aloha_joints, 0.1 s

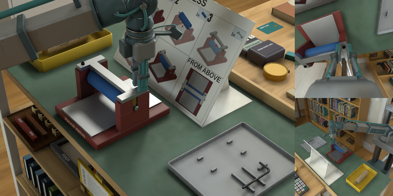R joints 27 106 132 132 0 -106 165, 668 -319 143, 0 0 -100, -22 -98 0, 16. Torso joints 541. Base. Camera 70 -1090 832, 50 62 -60, 78 -62 0
[0.477, 1.850, 0.132, 0.132, 0.004, -1.848, 2.889, 0.16, 0.541, 0.000, 0.000, 0.000]

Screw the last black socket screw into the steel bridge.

[0.477, 1.850, 0.132, 0.132, 0.004, -1.850, 2.321, 0.17, 0.541, 0.000, 0.000, 0.000]
